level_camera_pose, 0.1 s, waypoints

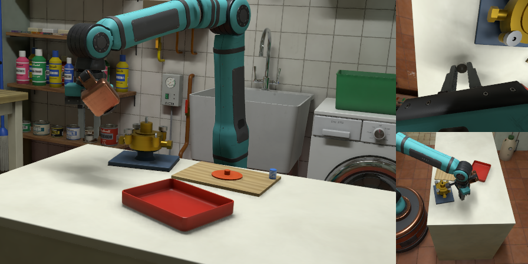R -255 259 1151, 1 100 1, 99 -1 11, 23. Camera 351, 1 21 98, 100 -6 0
R436565538501600501599499511023

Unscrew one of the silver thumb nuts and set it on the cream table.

R435580538500600500583500444000
